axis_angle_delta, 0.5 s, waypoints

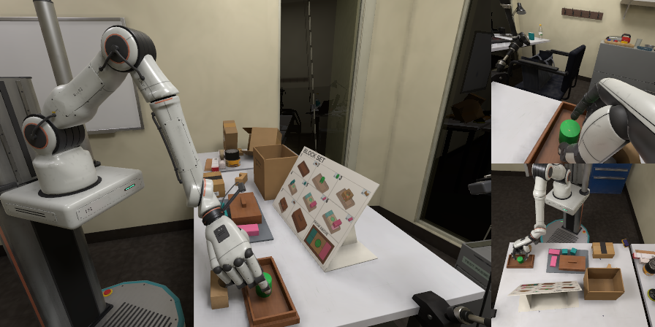R 694 0 790, 48 12 -87, 50 -85 16, 32, tips 21 29 176, 21 104 178, 9 62 103, -14 57 91, -30 56 81. Camera 836 -483 1295, -32 89 -34, 94 33 -4

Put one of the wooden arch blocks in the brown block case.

position: -3.0 -0.7 5.0; rotation: 0.65 0.20 -0.74 1.3; gripper: 6.6; thumb: 0.0 -2.6 0.0; index: 0.0 2.4 0.0; middle: -0.1 0.0 0.2; ring: 0.0 0.0 0.3; little: 0.1 0.0 0.3
